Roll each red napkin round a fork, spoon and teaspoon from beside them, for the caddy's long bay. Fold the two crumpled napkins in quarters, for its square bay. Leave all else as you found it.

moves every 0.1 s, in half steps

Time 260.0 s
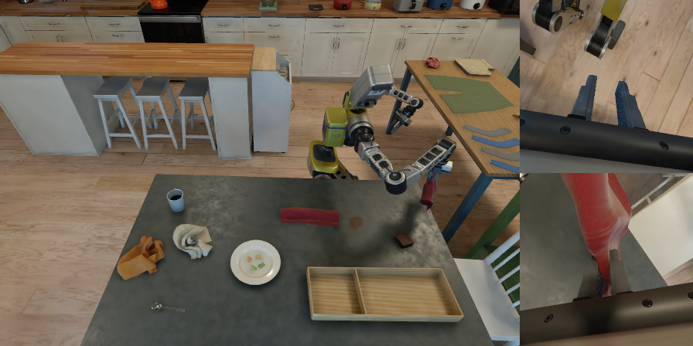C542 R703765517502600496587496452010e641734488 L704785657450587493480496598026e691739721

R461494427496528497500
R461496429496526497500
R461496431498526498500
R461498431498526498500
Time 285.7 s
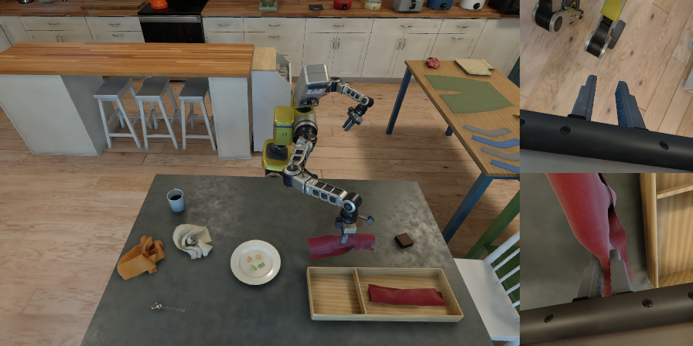C542 R583775441500599490498490401011e531731495 L631785662451587493480496598026e618738726

B504500500
R500498500500500500504 B503500500
R500498500500500500504
hold
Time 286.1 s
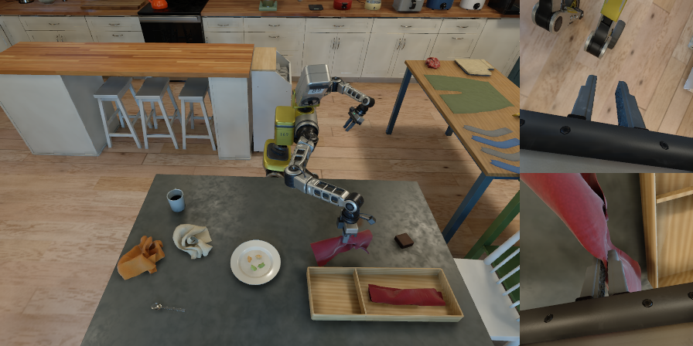C542 R585775441500599490498490401006e533731495 L632785662450587493480496598026e620738726

R500500500500500500504 B501500500
B503500500
B505500500
B506500500
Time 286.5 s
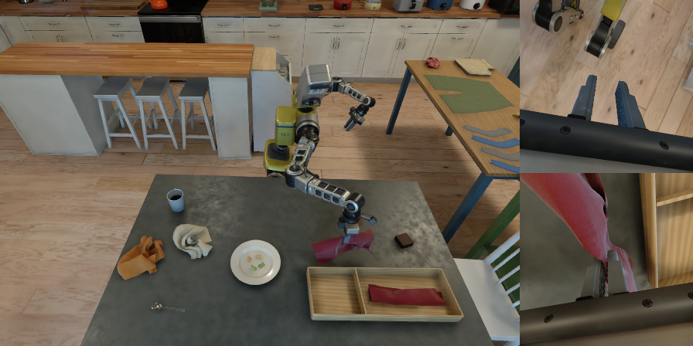C542 R586775441500599490498490401006e534731495 L634785662451587493480496598026e621738726

B507500500
B508500500
B508500500
B509500500
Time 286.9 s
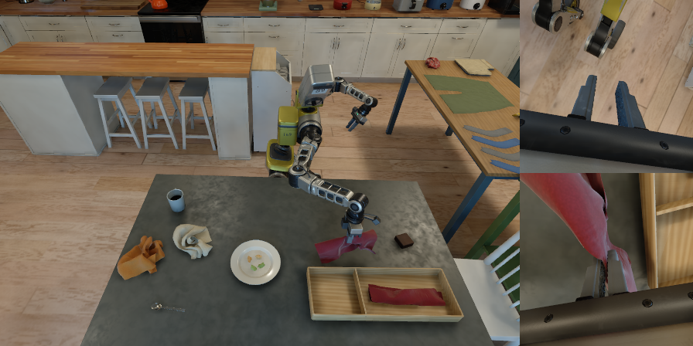C542 R590775441500599490498490401006e537731495 L637785662451587493480496598026e624738726

B510500500
B510500500
B510500500
B510500500
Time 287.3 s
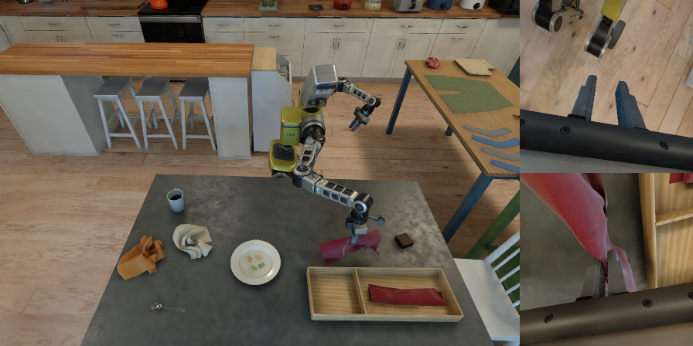C542 R594775440500599490498490401006e542731495 L642785662451587493480496598026e628738725

B510500500
B510500500
B509500500
B508500500
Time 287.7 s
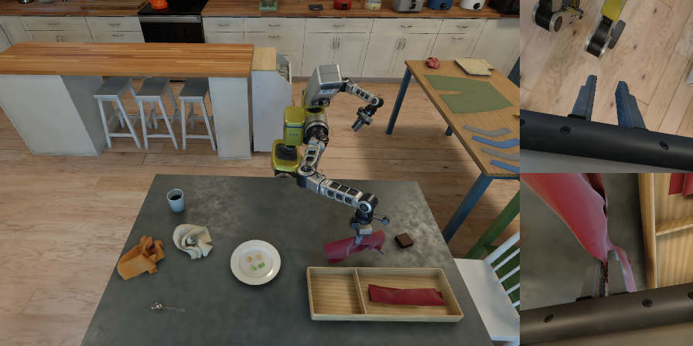C542 R599775440500599490498490401006e546731494 L646785661450587493480496598026e633738725

B507500500
B507500500
B506500500
B504500500
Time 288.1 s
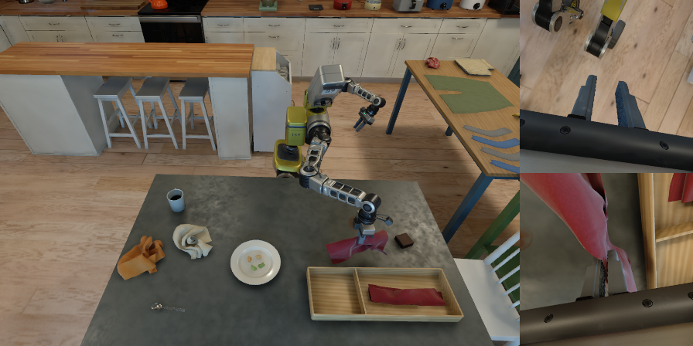C542 R601775440499599490498490401006e549731494 L649785661450587493480496598026e636738725

B503500500
hold
hold
B501500500
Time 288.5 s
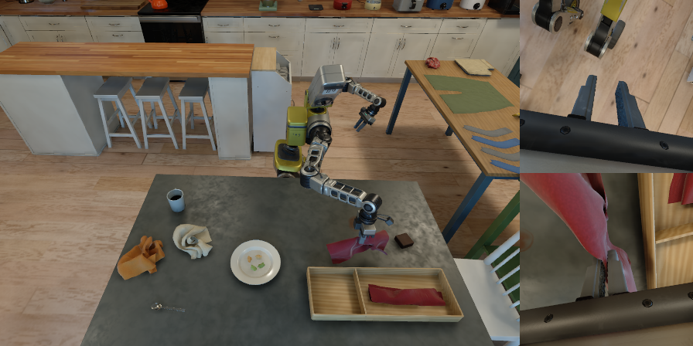C542 R602775440500599490498490401006e550731494 L649785661450587493480496598026e637738725

B503500500
B504500500
B505500500
B506500500
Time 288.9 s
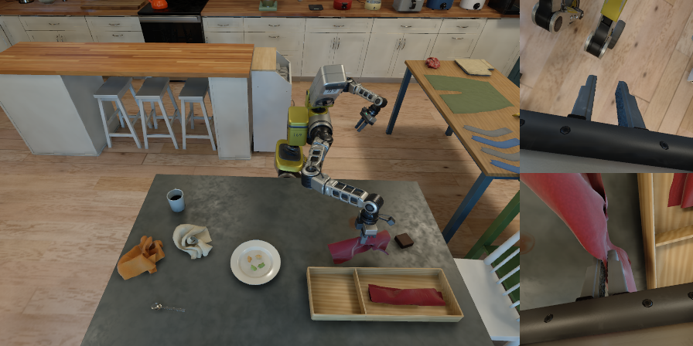C542 R604775440500599490498490401006e551731494 L651785661451587493480496598026e638738725

B507500500
B508500500
B509500500
B510500500
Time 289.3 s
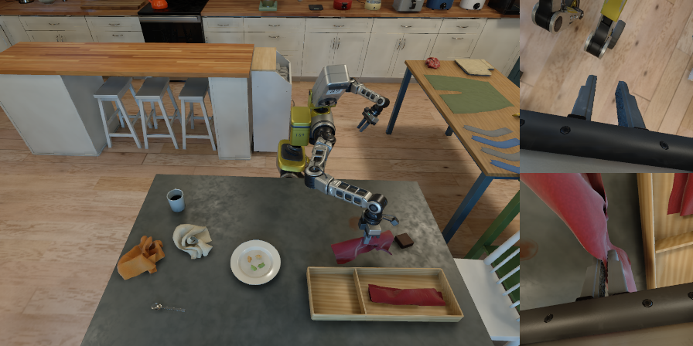C542 R607775440500599490498490401006e555731494 L655785661451587493480496598026e642738724

B510500500
B510500500
B510500500
B510500500
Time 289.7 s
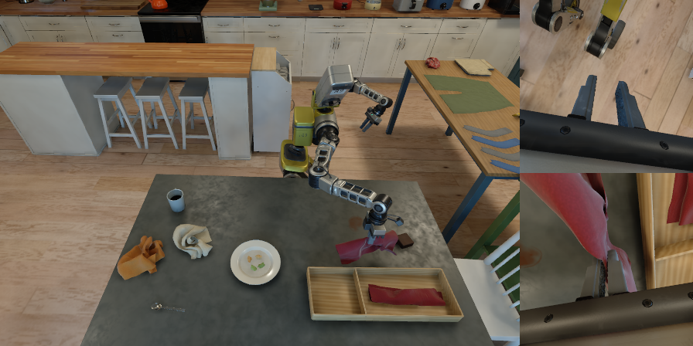C542 R612775439500599490498490401006e559731494 L659785661451587493480496598026e646738724

B510500500
B509500500
B509500500
B508500500
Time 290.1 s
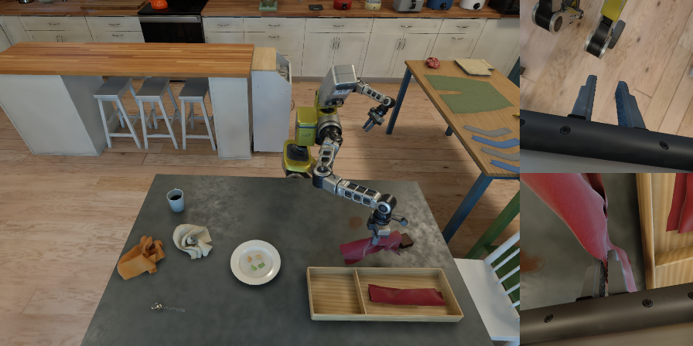C542 R616775439500599490498490401006e564731493 L664785660451587493480496598026e650738724

B506500500
B505500500
B504500500
B503500500
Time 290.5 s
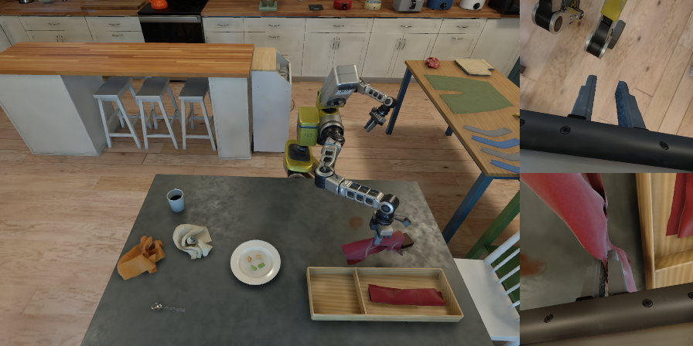C542 R618775439500599490498490401006e566731493 L666785660450587493480496598026e653738724

hold
hold
B501500500
B503500500
B505500500
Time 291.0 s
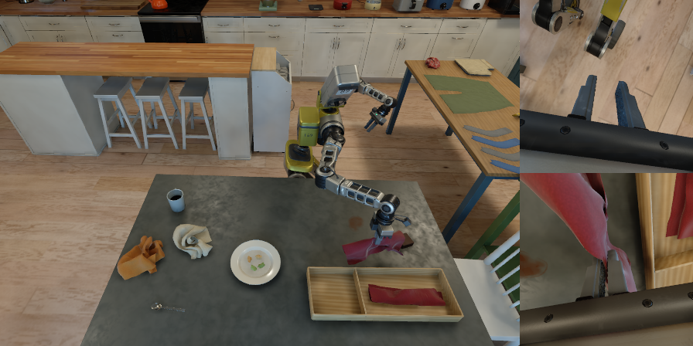C542 R619775439500599490498490401006e567731493 L666785660451587493480496598026e654738724

B506500500
B506500500
B507500500
B508500500
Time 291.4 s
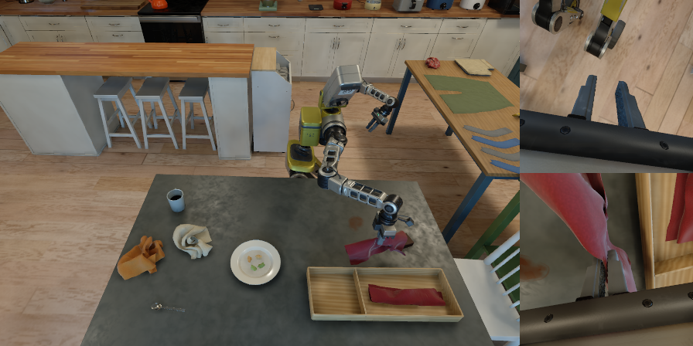C542 R622775439500599490498490401006e570731493 L669785660451587493480496598026e656738723

B509500500
B510500500
B510500500
B510500500
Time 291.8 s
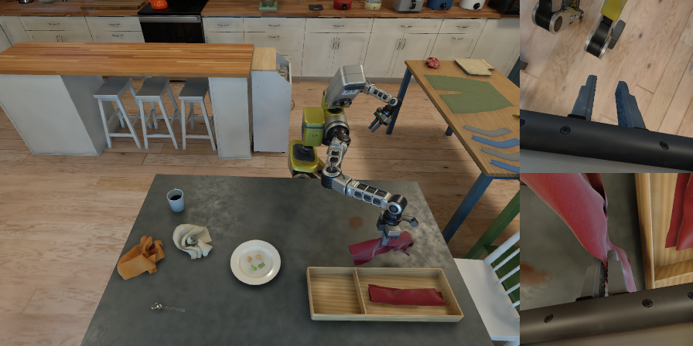C542 R625775438500599490498490401006e574731493 L673785660451587493480496598026e661738723

B510500500
B510500500
B510500500
B509500500
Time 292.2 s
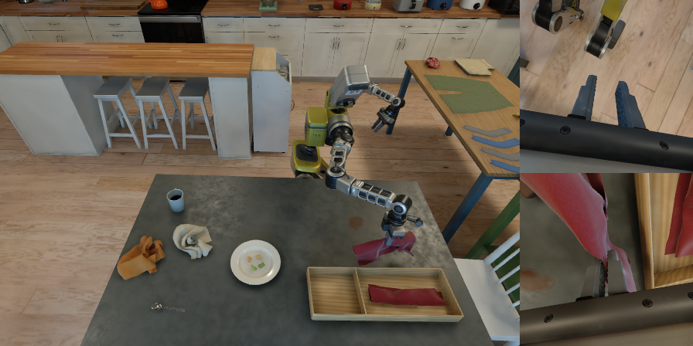C542 R630775438500599490498490401006e578731492 L678785659451587493480496598026e665738723

B509500500
B508500500
B506500500
B505500500
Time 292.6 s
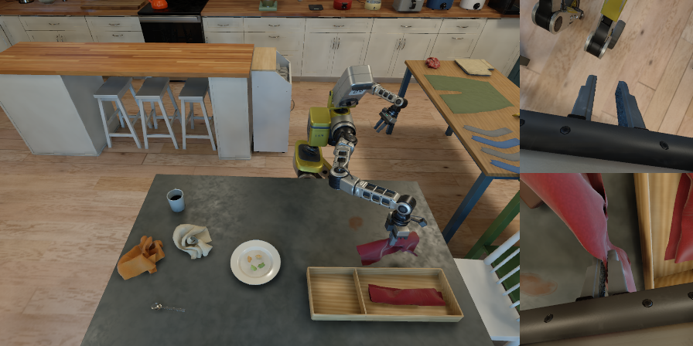C542 R634775438499599490498490401006e582731492 L681785659450587493480496598026e668738723

B504500500
B503500500
hold
hold
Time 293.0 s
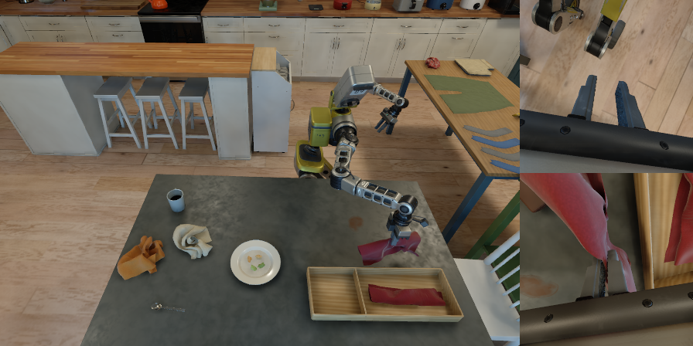C542 R635775438500599490498490401006e583731492 L683785659451587493480496598026e670738723

B501500500
B503500500
B505500500
B506500500
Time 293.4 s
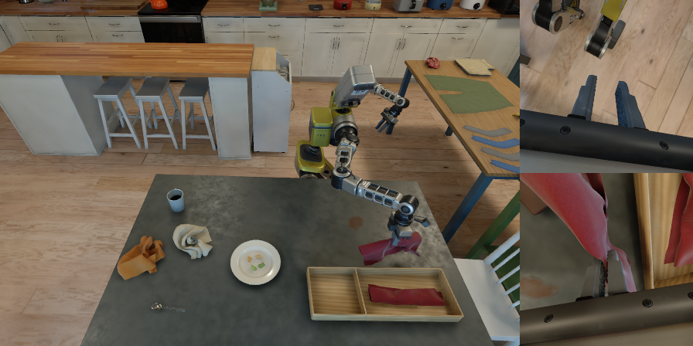C542 R636775438500599490498490401006e584731492 L684785659451587493480496598026e671738723

B506500500
B507500500
B508500500
B509500500
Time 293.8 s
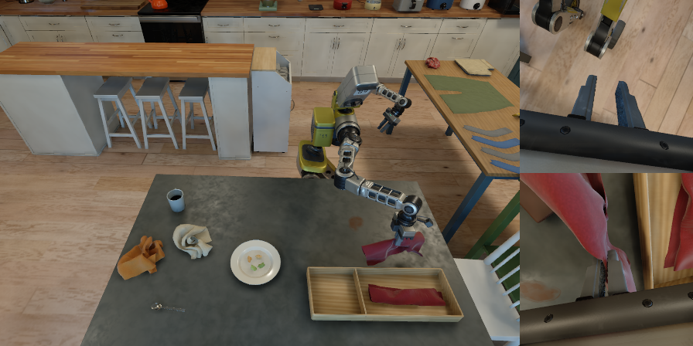C542 R639775438500599490498490401006e587731492 L687785659451587493480496598026e674738722

B510500500
B510500500
B510500500
B510500500
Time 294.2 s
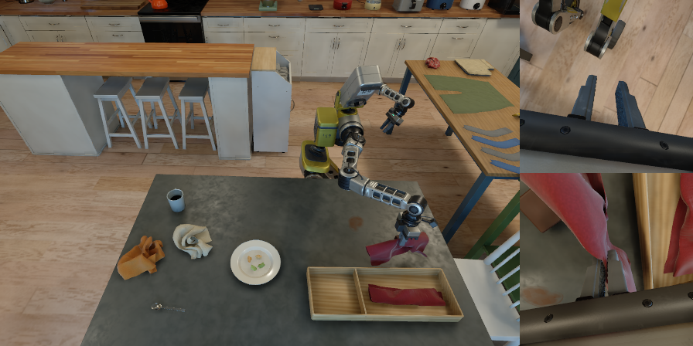C542 R644775437500599490498490401006e592731491 L692785658451587493480496598026e678738722

B510500500
B510500500
B509500500
B509500500
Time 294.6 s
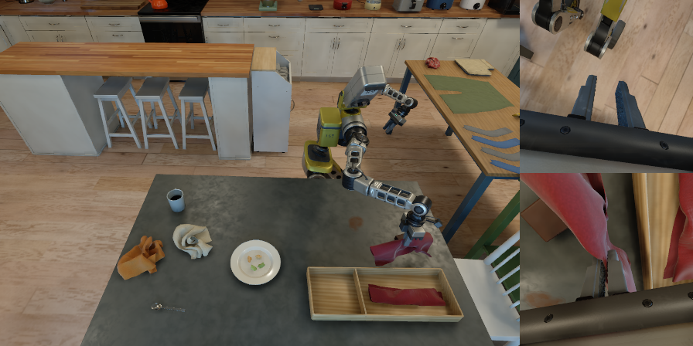C542 R648775437500599490498490401006e596731491 L696785658451587493480496598026e683738722

B508500500
B506500500
B505500500
B504500500
